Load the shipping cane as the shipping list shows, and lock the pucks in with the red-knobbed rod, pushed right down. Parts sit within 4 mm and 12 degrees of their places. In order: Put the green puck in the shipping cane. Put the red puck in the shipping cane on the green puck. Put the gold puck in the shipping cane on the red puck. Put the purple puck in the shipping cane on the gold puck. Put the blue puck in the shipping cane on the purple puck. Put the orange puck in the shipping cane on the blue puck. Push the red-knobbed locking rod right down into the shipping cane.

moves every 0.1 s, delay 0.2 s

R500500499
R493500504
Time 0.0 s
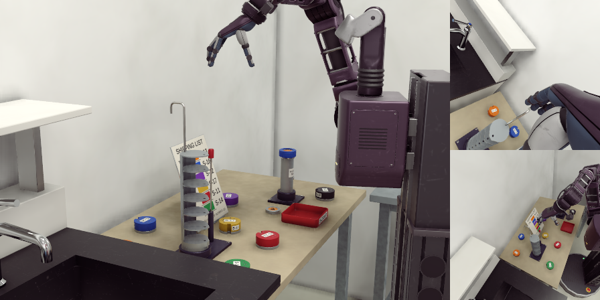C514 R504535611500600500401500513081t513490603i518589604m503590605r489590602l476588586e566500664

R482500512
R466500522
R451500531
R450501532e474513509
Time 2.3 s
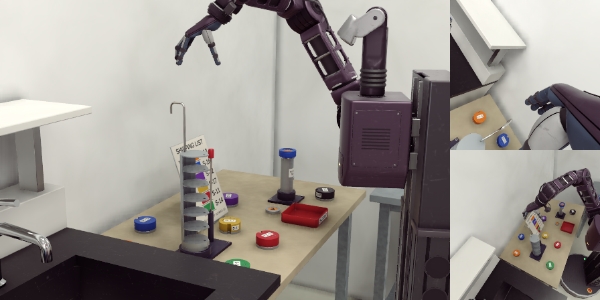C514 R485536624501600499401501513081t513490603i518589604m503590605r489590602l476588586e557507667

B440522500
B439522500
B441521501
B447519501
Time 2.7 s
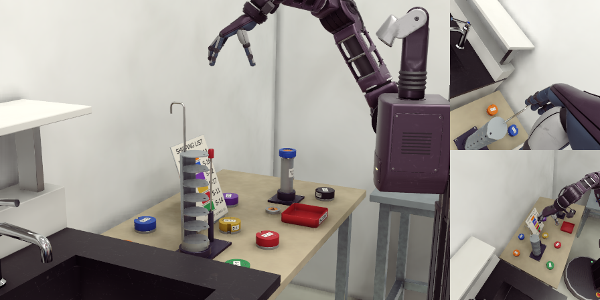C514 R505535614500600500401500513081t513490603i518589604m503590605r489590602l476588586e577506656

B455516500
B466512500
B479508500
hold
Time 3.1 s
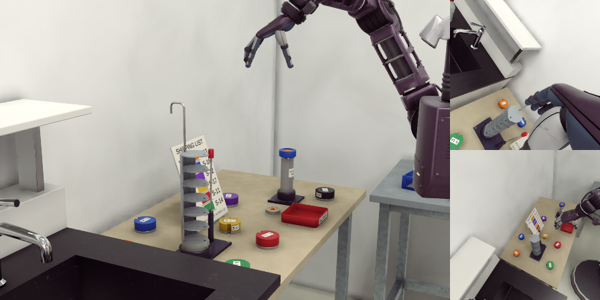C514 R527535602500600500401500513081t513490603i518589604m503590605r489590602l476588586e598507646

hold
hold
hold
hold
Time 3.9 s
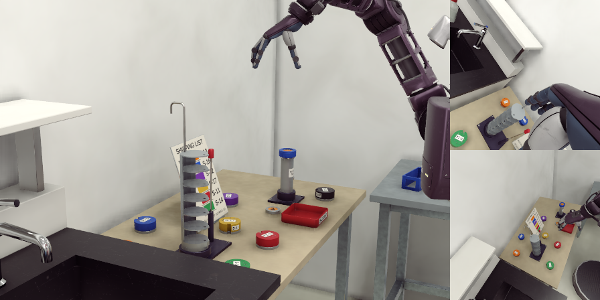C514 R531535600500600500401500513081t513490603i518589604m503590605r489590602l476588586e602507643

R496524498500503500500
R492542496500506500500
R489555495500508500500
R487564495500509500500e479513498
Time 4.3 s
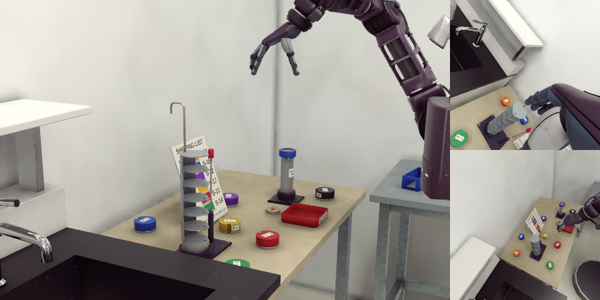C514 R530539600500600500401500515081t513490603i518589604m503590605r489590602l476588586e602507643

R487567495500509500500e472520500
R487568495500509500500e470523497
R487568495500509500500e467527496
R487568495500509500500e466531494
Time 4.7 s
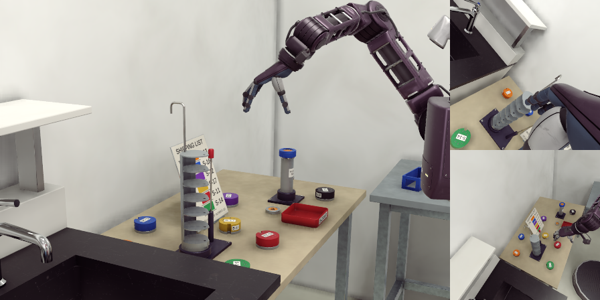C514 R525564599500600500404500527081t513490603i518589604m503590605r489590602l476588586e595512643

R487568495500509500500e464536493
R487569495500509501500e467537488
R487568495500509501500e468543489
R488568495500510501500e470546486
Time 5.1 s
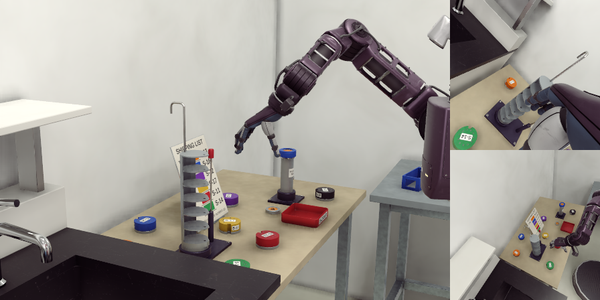C514 R520590597501600500407501538081t513490603i518589604m503590605r489590602l476588586e582523641

R488567495500510500500e473548485
R487567495500509500500e474557488
R487568495500509500500e476569494
R488565496500509501500e481575497
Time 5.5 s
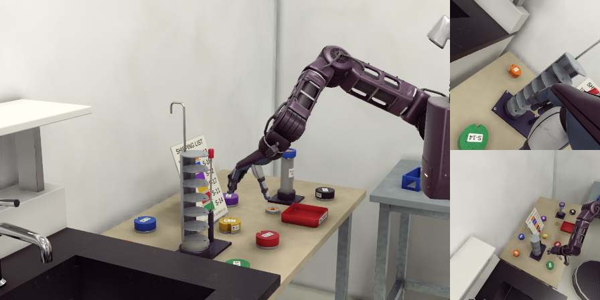C514 R515616596500600500413500549081t513490603i518589604m503590605r489590602l476588586e570540636

R489561497500508501500e488571494
R492547497500506501500e494557494
R495534497500505500500
R497517498e501523498
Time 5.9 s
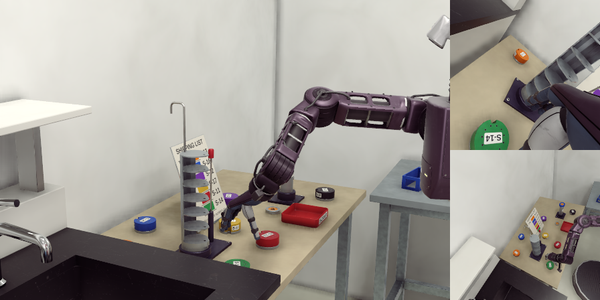C514 R510640594500600500419500558081t513490603i518589604m503590605r489590602l476588586e563566634

hold
R500500500
hold
hold
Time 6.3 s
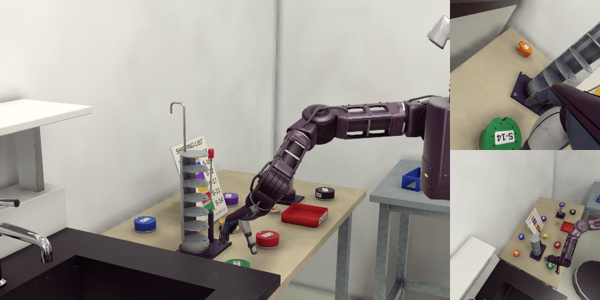C514 R509647594501600500421501561081t513490603i518589604m503590605r489590602l476588586e563577632

hold
hold
R501499501
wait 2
R501499499
hold
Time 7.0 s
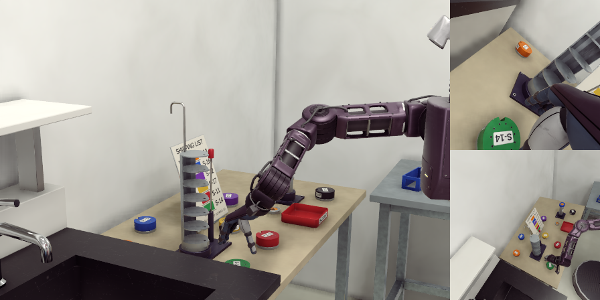C514 R509647594500600500421500561081t513490603i518589604m503590605r489590602l476588586e563577632

hold
R501510499e501511500
R501521499e502523499
R501530500e504534500
R501532500500500501500e505536499
R501529500e506533498
R501524499e506528497
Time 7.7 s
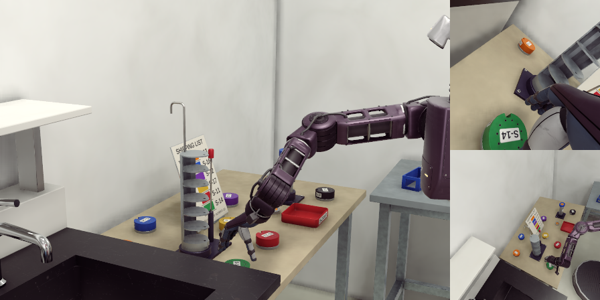C514 R509653594501600500421501561081t513490603i518589604m503590605r489590602l476588586e563584632

R501513499e504517498
hold
R501500500
hold
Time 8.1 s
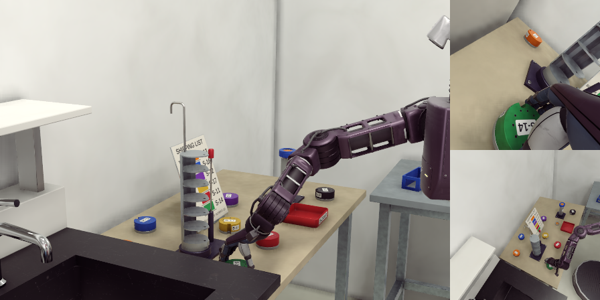C514 R509663594500600500421500561081t513490603i518589604m503590605r489590602l476588586e566595631

hold
Rt500511501i500489501m500488500r500488500l500491504
Ri500488501
Rt500513501i500487501m500488500r500489500l500492504
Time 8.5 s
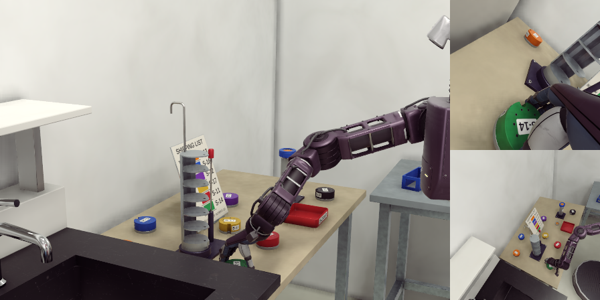C514 R509663594500600500421500561081t513490603i518589604m503590605r489590602l476588586e566595632

Rt500506500i500497500m500498500r500495500l500496502
Rt500503501i500500501m500501500
Rt500510501i500497501m500499500
Rt500516501i500492501m500497500
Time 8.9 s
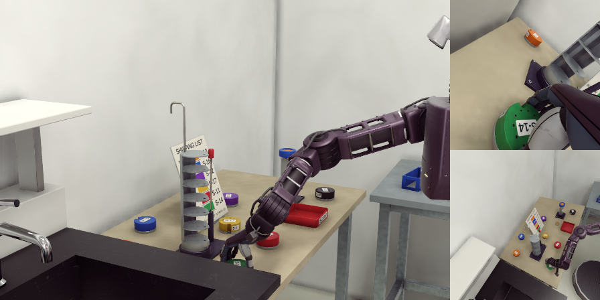C514 R509663594500600500421500561064t513501605i518578606m503578605r490577602l476578591e566595632

hold
R501494500t501515500i499490500m500495500r500498500l501499500
R502483501i499489500
R505470509e494473517
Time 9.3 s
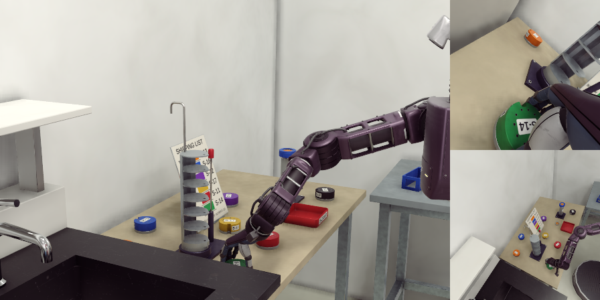C514 R509663594500600500421500561062t512504605i518578606m503579605r490576602l476577591e566595632

R512461521e493456530
R519462537e496447541
R526473549e502446547
R529484556
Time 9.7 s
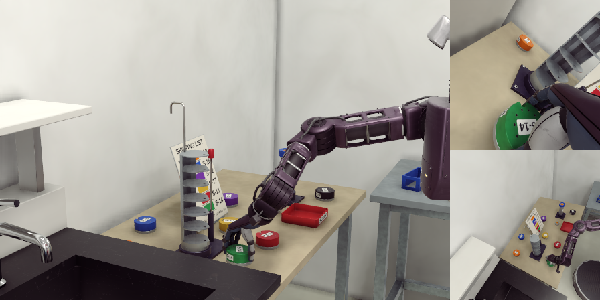C514 R511652599499600500421500561061t513504605i518578606m503578605r490574602l477576591e564586637

R531492558e513461546
R527497550e514473539
R520498537e512481528
R513499522
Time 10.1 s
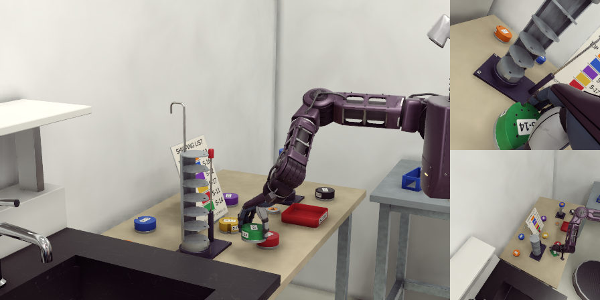C514 R522647619499600500421500561061t513504605i518578606m503578605r490574602l477576591e566570656

hold
hold
hold
B500499500
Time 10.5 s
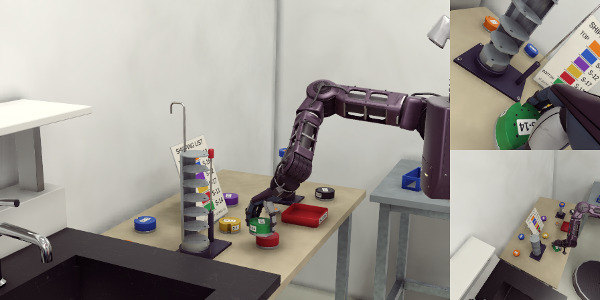C514 R526647628500600499421500561061t513504605i518578606m503578605r490574602l477576591e570565664

B503491500
B507477500
B511463499
B512456499
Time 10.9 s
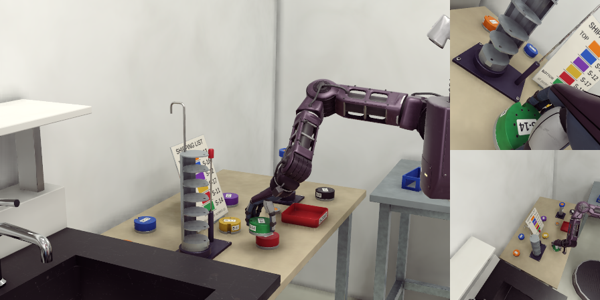C514 R526646629500600500421500561061t513504605i518578606m503578605r490574602l477576591e570565665

B512458499
B508471500
B504488500
hold
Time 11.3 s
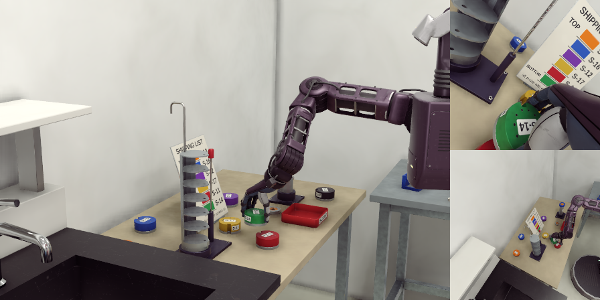C514 R523647646500600499421500561061t513504605i518578606m503578605r490574602l477576591e567565682

hold
hold
hold
hold
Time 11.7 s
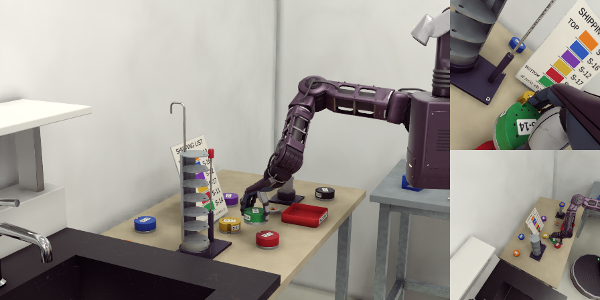C514 R523646647500600500421500561061t513504605i518578606m503578605r490574602l477576591e567565684

Rt500514500m501495500
hold
hold
hold
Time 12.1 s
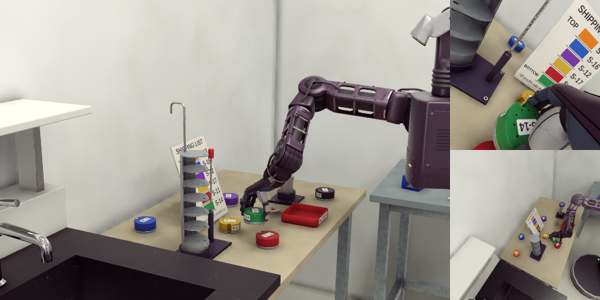C514 R523647649500600500421500561062t513504605i518578606m503578605r490574602l477576591e567565685

R501497499500499500500
R501491498500492500500
R501483496500482500500
R502478490500469500500
R503479485500459500500e515489524
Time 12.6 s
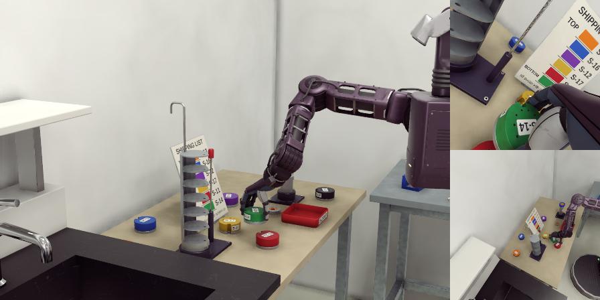C514 R523646648500600500419500559062t513504605i518578606m504578605r490574602l477576591e567565686

R503484478500452500500
R503490475500450500500e511502518
R503495471500449500500e507501511
R503498470500449500500e503503505
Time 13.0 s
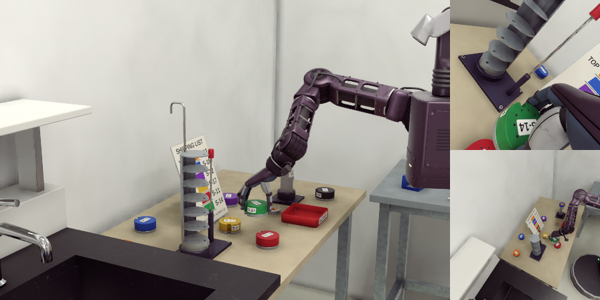C514 R523639644500600500401500515062t513504605i518578606m504578605r490574602l477576591e572560693

R503499470500450500500e499502499
R504499471500451500500e494495489
R503499474499457500500e491492483
R501499477499463501500e492504488
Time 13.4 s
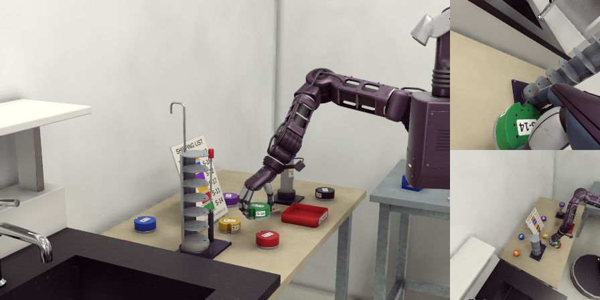C514 R524638635501600501409501458062t513504605i518578606m504578605r490574602l477576591e573561696

R500500480499468501500e495527499
R502503481500465501500e495545501
R503508480500458500500
R503518480500453500500
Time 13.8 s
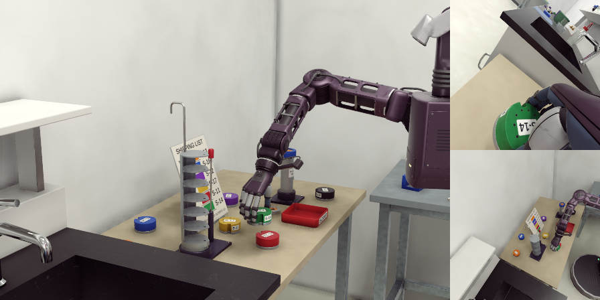C514 R525638625500600500448501415062t513504605i518578606m504578605r490574602l477576591e571563692

R503530483499450500500
R502540489499455500500e488543459
R502545494500463501500
R501541498500474501500
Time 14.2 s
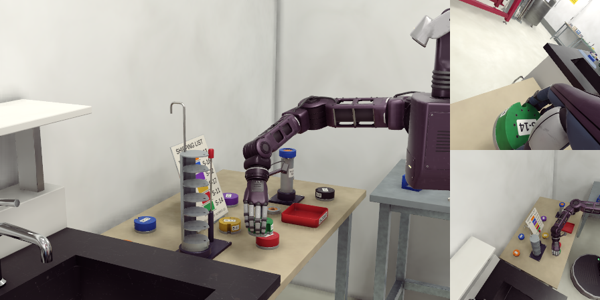C514 R525644618501600500502500400062t513504605i518578606m504578605r490574602l477576591e567582685

R501534499500485501500
R501521500500493501500
R501510500
hold
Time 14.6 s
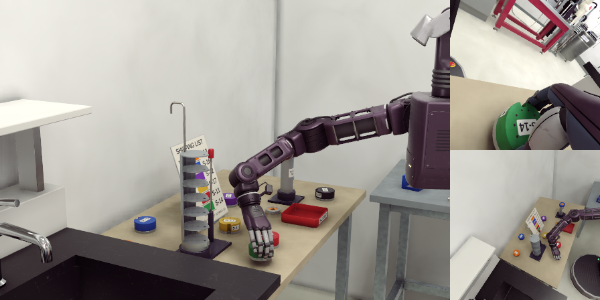C514 R525660617501600499539499408062t513504605i518578606m504578605r490574602l477576591e565595672

hold
R500500499500501501500t501511500i499492501m500496500
Rt500504500i500497500m500499500
R501500499500502502500t500499500i500501500m500501500r500501500l500501500
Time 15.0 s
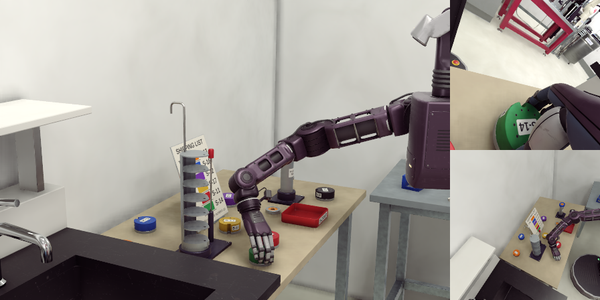C514 R526663617500600500541500409062t512504605i518578606m504578605r490574602l477576591e565597670

R501500500499503503500t500497500i500503500m500503500r500504500l500503499
R502500500498506507500t500495500i500504500m500505500r500506500l500505498
R502500500496511512500t500490499i500508500m500511500r500512500l500511494
R504501500495517521500t500490499i500507499m500509500r500510500e513490542
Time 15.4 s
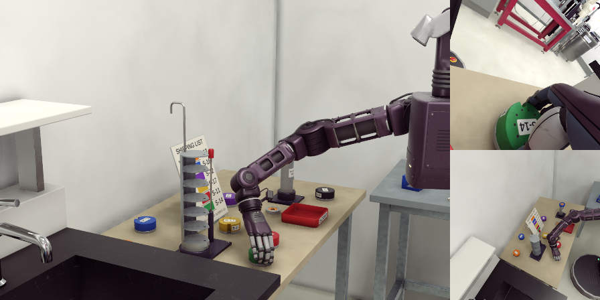C514 R525663617497600499538500408067t512501605i518580606m503580606r490576602l477578591e565596672

R505500500494522526500i500506499r500508500l499508496
R506499498494519524500t500496499r500505500
R505498497495514518500
R505500496497510513500
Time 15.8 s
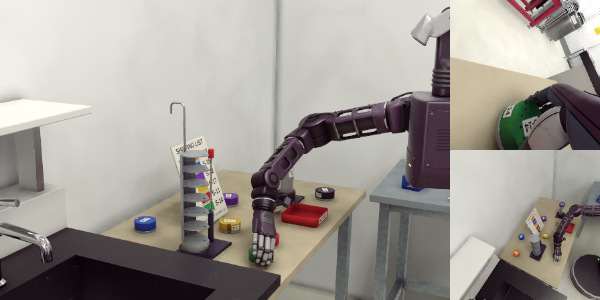C514 R525663617470595498516503401081t512491604i518589604m503590606r489588603l477586586e569593685

R505500496498509511500
R504500496499510512500
R503501497501514517500e535566513
R502502497502519523500e546581503
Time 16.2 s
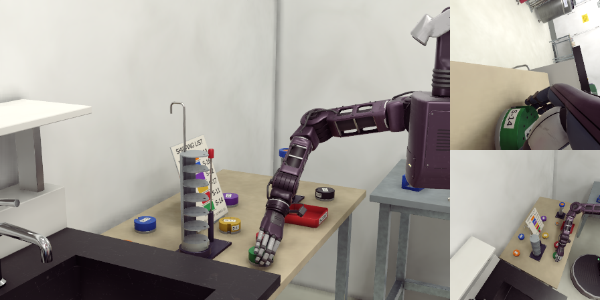C514 R527663616454589499502500400081t512489603i518589604m503590606r489590603l477588586e571590690

R502502498504523528500
R502502498507525531500
R502501497508524529500
R502501496508520523500
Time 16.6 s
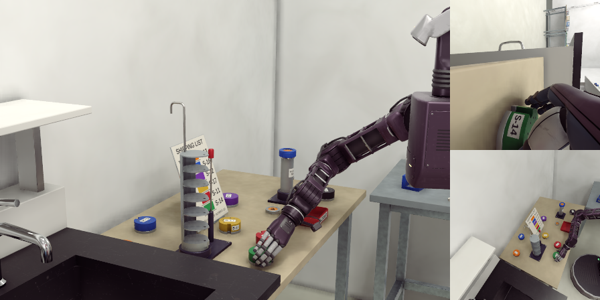C514 R527663616432572516478501402081t512489603i518589604m503590606r489590603l477588586e586616692

R501501497506514515500
R501501498504507508500
hold
hold
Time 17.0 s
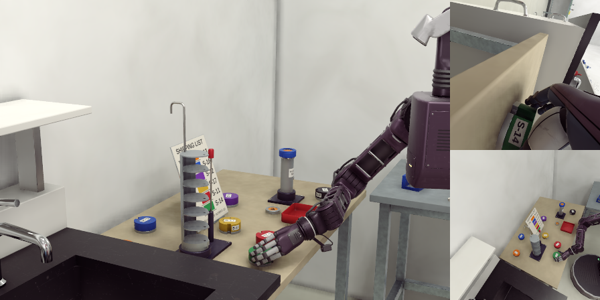C514 R527663616422550538456500410081t512489603i518589604m503590606r489590603l477588586e596633682

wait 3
R500500498
hold
R500500498
hold
